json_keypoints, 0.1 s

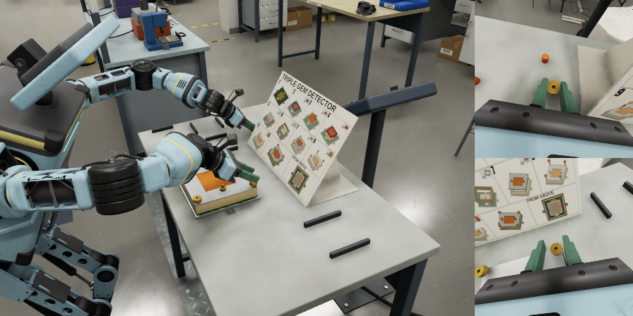R 676 -91 92, 79 15 -60, 18 -98 0, 34. L 739 313 29, 72 13 -68, 19 -98 0, 23. Base. Camera 554 -1004 749, 7 84 -54, 99 -12 -5
{"right": {"points": [580.8, -109.2, 164.0, 670.5, -64.7, 92.5, 680.5, -118.0, 92.4]}, "left": {"points": [653.0, 297.5, 110.9, 743.3, 292.1, 29.3, 735.3, 334.6, 29.1]}, "base": [0.0, 0.0, 0.000]}

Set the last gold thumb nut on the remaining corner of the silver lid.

{"right": {"points": [580.6, -109.2, 163.7, 670.4, -64.7, 92.3, 680.4, -118.0, 92.2]}, "left": {"points": [645.4, 295.8, 128.5, 733.6, 301.9, 46.7, 729.9, 321.6, 46.6]}}
